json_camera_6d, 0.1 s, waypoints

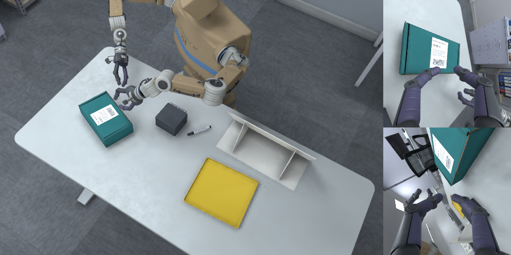R -342 -217 1814, 5 99 -15, 39 12 91, 15, tips 0 -16 146, 0 16 147. L -332 -116 1701, -73 21 65, -49 -82 -28, 25, tips 0 21 146, 0 -21 147. Base. Camera 1602, 5 -52 -85
{"right": {"position": [-0.342, -0.217, 1.814], "rotation": [-0.920, 0.100, 0.380, 0.390, 0.118, 0.913], "gripper": 0.015, "thumb": [0.000, -0.016, 0.146], "index": [0.000, 0.016, 0.147]}, "left": {"position": [-0.332, -0.116, 1.701], "rotation": [-0.476, 0.527, -0.704, -0.495, -0.822, -0.281], "gripper": 0.025, "thumb": [0.000, 0.021, 0.146], "index": [0.000, -0.021, 0.147]}, "base": [0.000, 0.000, 0.000]}

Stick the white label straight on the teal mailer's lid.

{"done": true}
